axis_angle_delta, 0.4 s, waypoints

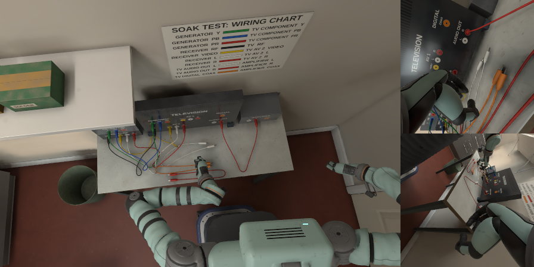R 344 -405 124, 39 -12 -91, 29 96 0, 8, tips 15 24 90, 15 54 92, 5 36 62. L 408 165 56, 22 39 -89, -98 7 -21, 8, tips 15 -24 91, 14 -55 92, 6 -36 62. Base. Camera 224 171 1218, 28 -3 -96, -11 -99 0

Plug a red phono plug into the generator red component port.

right position: 0.0 -0.3 -0.1; rotation: 0.99 -0.13 0.08 0.1; gripper: 0.8; thumb: 0.0 0.0 0.0; index: 0.0 0.0 -0.1; middle: 0.0 0.0 0.0
left position: 0.0 -0.3 0.0; rotation: 0.94 0.16 -0.30 0.2; gripper: 0.8; thumb: 0.0 0.0 0.0; index: 0.0 0.0 0.0; middle: 0.0 0.0 0.0
base: 0.0 1.7 0.0
